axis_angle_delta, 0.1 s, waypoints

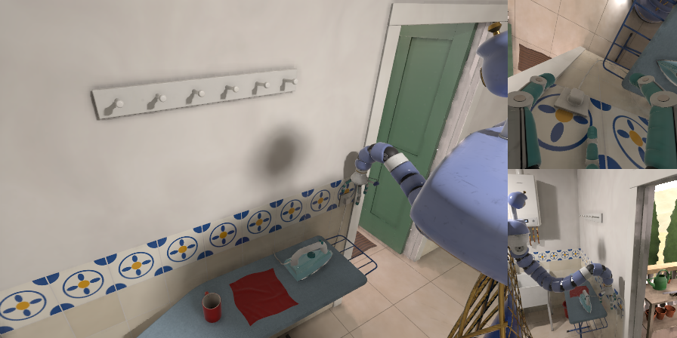R 760 -380 1138, 7 -1 -100, 10 100 0, 122, tips 0 -69 147, 60 34 148, -60 34 148. Camera -167 769 2049, 77 -42 -48, -48 -88 0

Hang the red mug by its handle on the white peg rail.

position: -2.3 5.8 0.1; rotation: 0.21 -0.39 -0.90 12.2; gripper: 12.2; thumb: 0.0 -0.1 -0.1; index: -0.1 0.0 -0.1; middle: 0.1 0.0 -0.1
